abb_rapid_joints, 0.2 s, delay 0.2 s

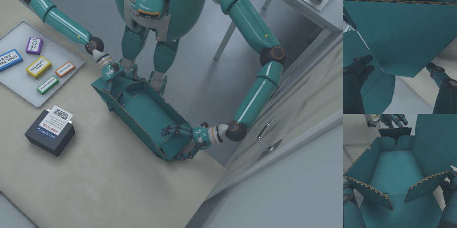R joints 59 46 -73 113 5 -21 146, 452 69 893, 45 83 -34, 88 -47 3, 126, tips 0 -93 134, 12 92 135, -12 86 139. L joints 63 72 -63 72 144 -52 -115, 583 291 926, 33 -74 -58, 32 67 -67, 106, tips 0 62 146, 12 -61 147, -12 -61 147. Torso joints 473. Base. Camera 992 248 1963, -45 0 -89, -34 93 17
T_ROB_R: MoveAbsJ [58.9,45.9,-72.9,113.0,4.9,-20.8,146.1], vmax, fine, tool0;
T_ROB_R: g_MoveTo 126.1;
T_ROB_R: Set_thumb [0.0,-92.8,134.1];
T_ROB_R: Set_index [11.5,91.7,135.3];
T_ROB_R: Set_middle [-11.5,86.1,139.1];
T_ROB_L: MoveAbsJ [62.9,72.5,-62.5,72.4,144.5,-51.6,-114.5], vmax, fine, tool0;
T_ROB_L: g_MoveTo 106.2;
T_ROB_L: Set_thumb [0.0,62.5,145.7];
T_ROB_L: Set_index [11.5,-61.1,146.6];
T_ROB_L: Set_middle [-11.5,-60.6,146.6];
Set_torso [473.4];
Set_base [0.0,0.0,0.0];

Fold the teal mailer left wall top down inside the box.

T_ROB_R: MoveAbsJ [58.4,45.7,-72.8,113.1,4.5,-20.9,145.9], vmax, fine, tool0;
T_ROB_R: Set_thumb [0.0,-91.2,135.2];
T_ROB_R: Set_index [11.5,90.2,136.2];
T_ROB_R: Set_middle [-11.5,84.2,140.6];
T_ROB_L: Set_thumb [0.0,63.1,145.7];
T_ROB_L: Set_index [11.5,-61.8,147.2];
T_ROB_L: Set_middle [-11.5,-61.2,146.1];
